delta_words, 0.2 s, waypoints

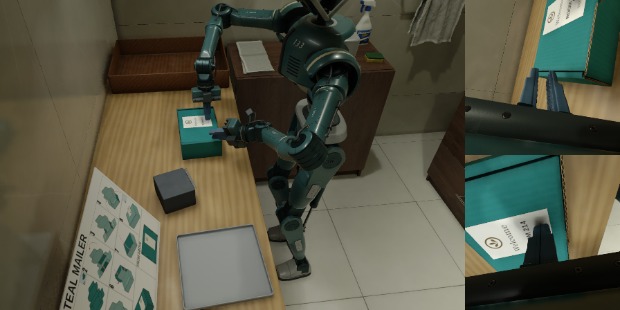R -90 897 1267, 4 98 -21, 98 0 18, 0. L -57 865 1110, -84 36 41, 43 90 7, 13. Base. Camera 986, 1 66 75, 100 -1 0

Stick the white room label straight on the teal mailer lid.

R up 3 ccw 1 open 5 L left 4 up 3 near 7 tipaway 0 open 40 B500500500
